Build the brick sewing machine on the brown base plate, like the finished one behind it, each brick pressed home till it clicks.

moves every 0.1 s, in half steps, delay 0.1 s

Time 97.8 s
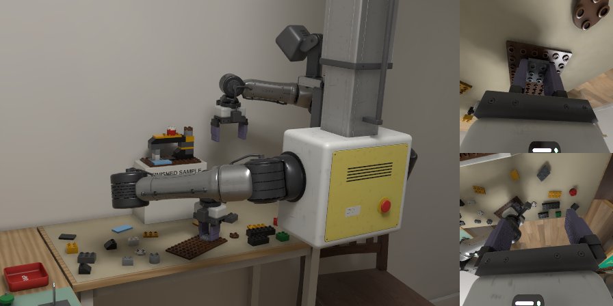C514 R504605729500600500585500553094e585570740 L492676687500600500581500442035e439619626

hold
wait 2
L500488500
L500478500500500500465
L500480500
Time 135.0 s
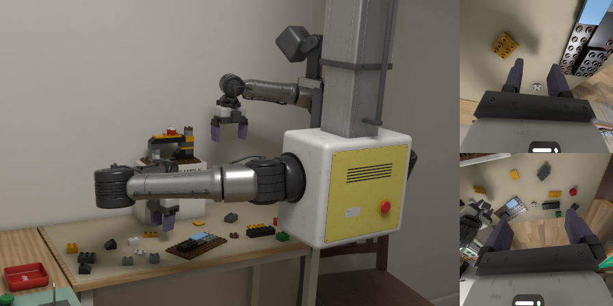C514 R504604729500600500585500553094e585570740 L454667679500600501581500441045e433610602

L432500476498400501500
L437502477500402500500e502494470
L443504477500408500500e502492470
L455508482500424500500e501496483
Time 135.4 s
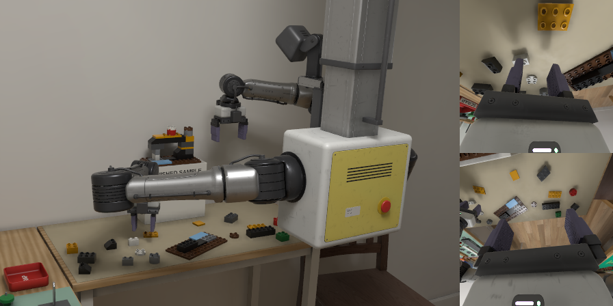C514 R504604729500600500585500553094e585570740 L440667674500600500600500509045e433610594

L469514488500444500500
L484514494500468500500
L496510499501488502500
hold
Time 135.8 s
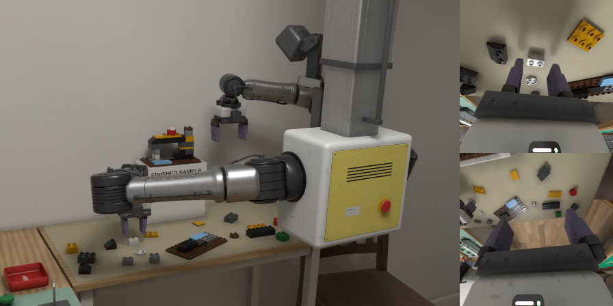C514 R504605729500600500585500553094e585570740 L434670672500600500590500543045e434610592

L500502500500500500500
hold
hold
L499510498500502500500
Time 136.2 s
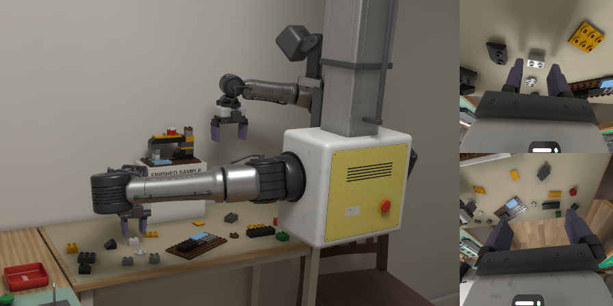C514 R504605729500600500585500553094e585570740 L434670672500600500590500544045e434610592

L501520496
L501528496500502500500
L499530498
L501524502
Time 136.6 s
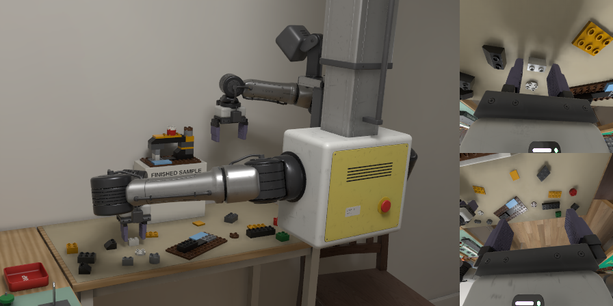C514 R504605729500600500585500553094e585570740 L434674671500600500590500543045e434611591

L501516502
hold
L500502500
hold
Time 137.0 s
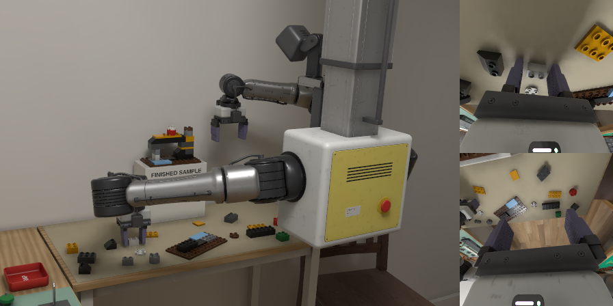C514 R504605729500600500585500553094e585570740 L434677672500600500590500543045e434613592

hold
L500500500500500500460
L500500500500500500460
L500500500500500500460
hold
L500500500500500500462
hold
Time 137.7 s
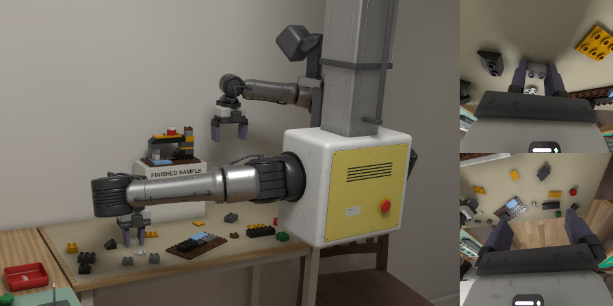C514 R504605729500600500585500553094e585570740 L434677672500600500590500543031e434613592

hold
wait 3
L502480501500502500500
L509462502500506500500
L530460508500520500500
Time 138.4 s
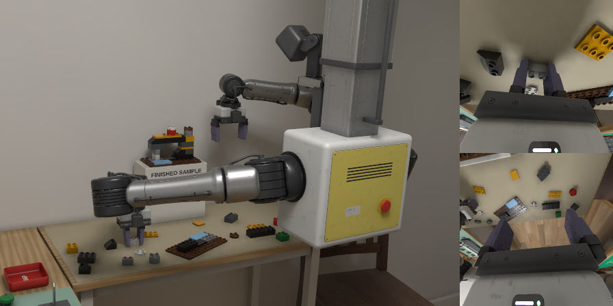C514 R504605729500600500585500553094e585570740 L434676672500600500591500542030e434612592

L557474514500534500500
L589486523500548500500
L609494530500556500500e498500549
L622500530498560501500
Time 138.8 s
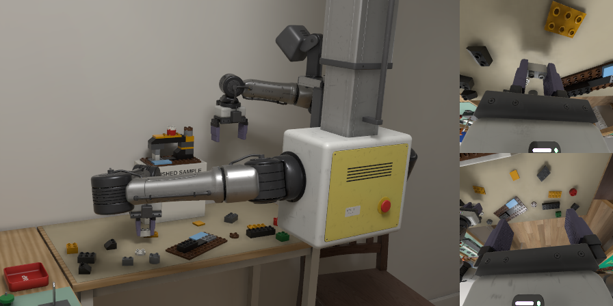C514 R504605729500600500585500553094e585570740 L445670675500600500598500520030e434611594

L626500531500560500500
L629502532499560498500
L624502532499560498500
L607502528499556498500
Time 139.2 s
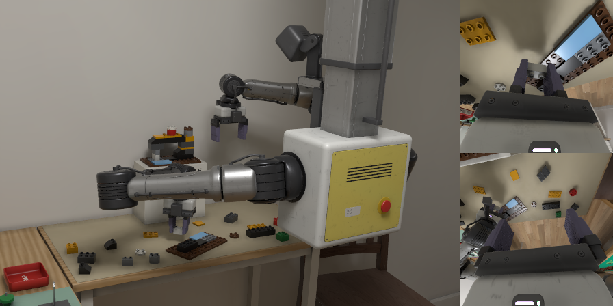C514 R504605729500600500585500553094e585570740 L472670681500600500597501477030e434613609

L584502523500548500500
L554508513500534500500
L530512508500518500500
L511514503
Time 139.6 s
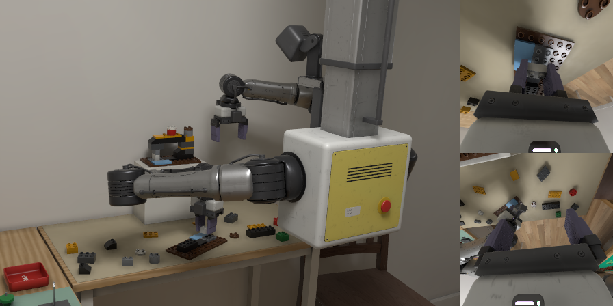C514 R504605730500600500585500553094e584570740 L490671686500600500583500445030e437617624

L502510501500502500500
L500506500
hold
hold
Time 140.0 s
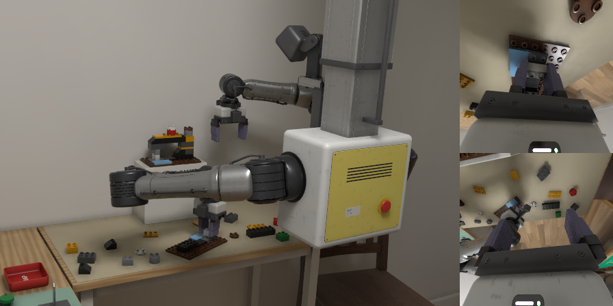C514 R504605729500600500585500553094e585570740 L492673686500600500581500442030e438618625

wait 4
L498502499
L498504499
L500504500
L502504499
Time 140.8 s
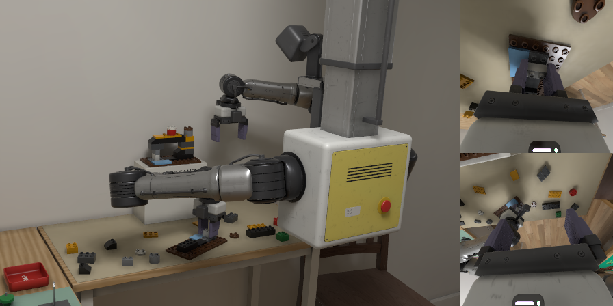C514 R504605729500600500585500553094e585570740 L491673686500600500582500442030e438618625

L500510500e501498502
L500516500
L500514500
hold
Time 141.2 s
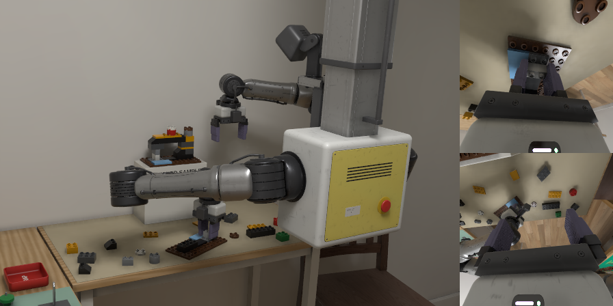C514 R504605729500600500585500553094e585569740 L491674686500600500581500442030e438618625

L502506499
L502502499
hold
hold
L500502500500500500513
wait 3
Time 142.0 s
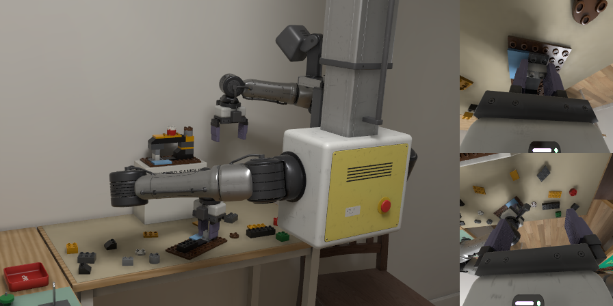C514 R504605729500600500585500553094e585570740 L491674686500600500582500442030e438618625

hold
hold
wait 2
L500480500
L499462498
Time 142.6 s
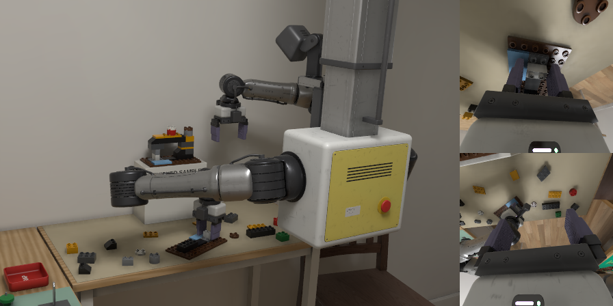C514 R504605729500600500585500553094e585570740 L491674686500600500582500442043e438618625

L489462491500504500500
L475474480500510500500
L451486462500516500500
L429494444500522500500
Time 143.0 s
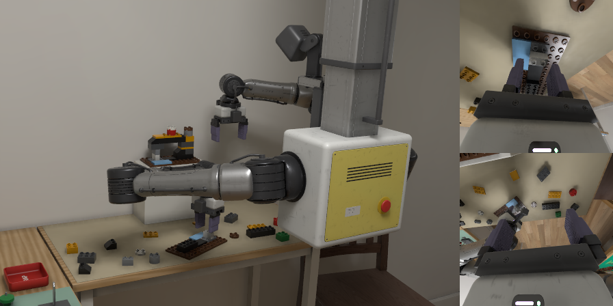C514 R504605730500600500585500553094e585570740 L489668684500600500579500439043e437614622

L409500427500526500500
L398500418500528500500
L393500415500528500500e501472364
L391500416500528500500e511468376
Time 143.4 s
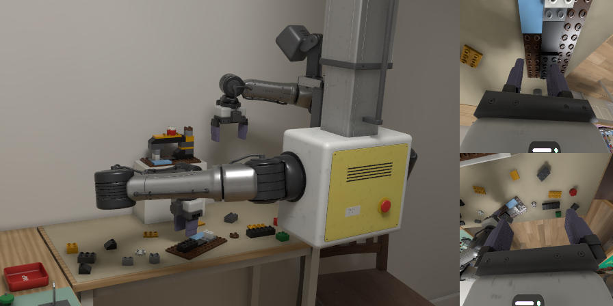C514 R504605729500600500585500553094e585570740 L471667670500600500567500426043e433610598

L391500416500528500500
L393500415498528501500
L395500415498528501500
L394502417500530500500
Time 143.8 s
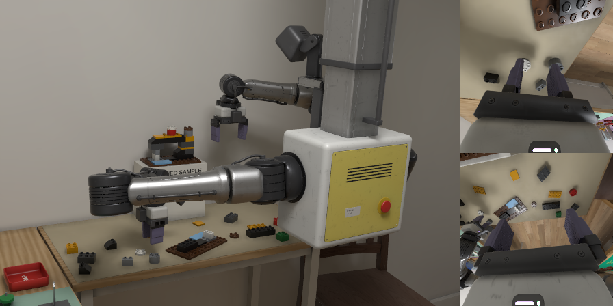C514 R504605729500600500585500553094e585570740 L448667652500600500551500414043e437605573

L394500417501530502500
L394500417501528502500
L399502420500528500500
L407504428500528500500
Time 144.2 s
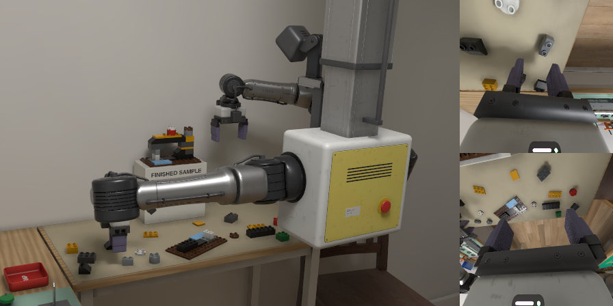C514 R504605729500600500585500553094e585570740 L426667635500600500532500405043e443602557

L429508444501524502500
L454512464501516502500
L475514480498510501500
L490512495498504501500
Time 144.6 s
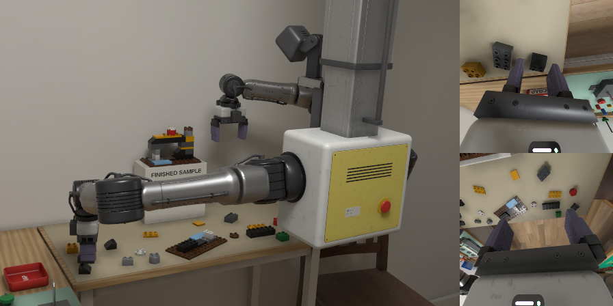C514 R504605729500600500585500553094e585570740 L410668622500600501516501401043e446601552

hold
hold
hold
L498510499500504500500
